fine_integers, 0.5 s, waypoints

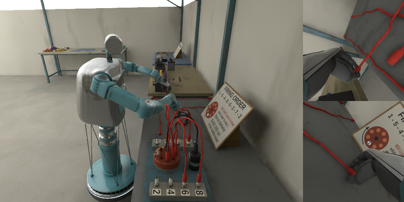R 595 -78 7, 3 -10 -99, 96 27 1, 32, tips 15 23 125, 21 70 125, 4 70 125. L 490 430 52, 3 36 -93, -99 10 0, 13, tips 15 -31 124, 21 -59 125, 4 -59 125. Base. Camera 415 -1232 699, -4 91 -41, 100 3 -2
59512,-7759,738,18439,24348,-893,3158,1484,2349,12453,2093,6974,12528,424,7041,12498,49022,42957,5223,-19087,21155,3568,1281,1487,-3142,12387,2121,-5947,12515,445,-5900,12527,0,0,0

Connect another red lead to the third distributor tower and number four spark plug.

59486,-7772,626,18554,24296,-928,1489,1493,3203,12456,2089,6112,12560,427,6257,12499,48977,42889,5189,-18996,21241,3614,24,1525,-4449,11987,2061,-5028,12204,391,-5457,12364,-12,-1,3
